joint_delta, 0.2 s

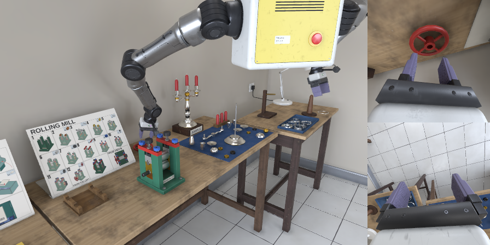R joints -63 125 16 118 89 -59 17, 327 -422 320, -31 -21 -93, -57 82 0, 94. L joints 51 53 -103 72 41 -38 66, 480 495 96, 30 26 -92, -21 96 20, 49. Torso joints 588. Base. Camera -878 466 625, 94 -13 -32, -14 -99 -2

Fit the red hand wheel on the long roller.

R501500500500500499499500 L474491526429529604507500 B500500500
